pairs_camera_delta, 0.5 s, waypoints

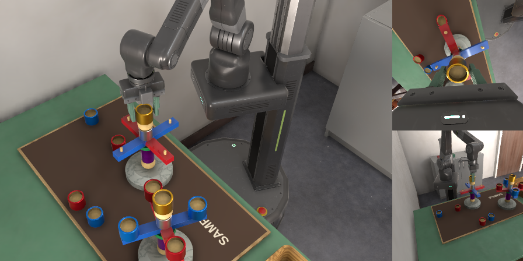R -144 -47 1246, -3 69 73, 93 -26 28, 56. Base. Camera 1147, 2 -69 -73

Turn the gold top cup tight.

position x=+0 y=+0 z=+0 rotation rx=+1.6 ry=-45.7 rz=-48.2 | base forward=+0 left=+0 turn_left=+0.0
